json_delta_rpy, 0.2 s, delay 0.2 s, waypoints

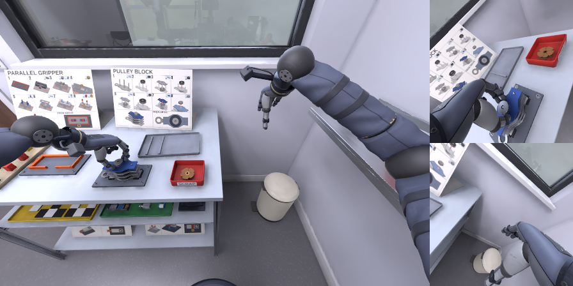R 619 -112 203, 0 0 -100, 100 0 0, 96, tips 15 -12 123, 21 106 124, 4 106 125, -13 107 122, -28 104 102. L 457 388 85, 0 0 -100, -91 41 0, 32, tips 15 -24 125, 24 -70 125, 6 -70 125, -10 -40 65, -22 -39 58. Base. Camera 134 9 492, 74 8 -66, 11 -99 0

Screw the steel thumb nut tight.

{"right": {"position": {"x": 0.0, "y": -0.1, "z": -0.1}}, "left": {"position": {"x": -0.1, "y": -0.1, "z": -0.1}, "rotation": {"roll": 0.0, "pitch": 0.0, "yaw": 41.3}, "thumb": {"thumb_x": 0.6, "thumb_y": 0.1, "thumb_z": 0.0}, "index": {"index_x": 0.0, "index_y": -0.1, "index_z": 0.0}, "middle": {"middle_x": 0.0, "middle_y": 0.9, "middle_z": -0.1}, "ring": {"ring_x": 0.0, "ring_y": -0.1, "ring_z": 0.2}, "little": {"little_x": 0.0, "little_y": 0.0, "little_z": 2.0}}, "base": {"forward": 0.0, "left": 0.1, "turn_left": 0.0}}
